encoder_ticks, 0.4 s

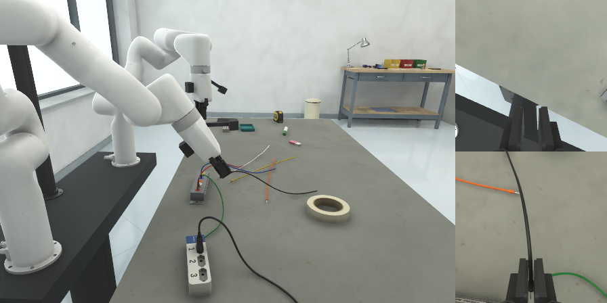R joints 10 -10 5 146 -17 11 23, 535 -195 126, 55 8 -83, 15 -99 1, 5. L joints 103 -46 -62 123 -39 85 85, 432 191 190, 0 0 -100, 50 -86 0, 13. Camera 582 -951 446, -4 94 -34, 100 4 1
2161,1937,2107,3706,1850,2171,2305,5,3220,1527,1344,3444,1600,3014,3015,13

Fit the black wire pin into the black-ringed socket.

1795,1830,2557,3728,1420,2164,2988,0,3219,1527,1345,3444,1600,3014,3015,13
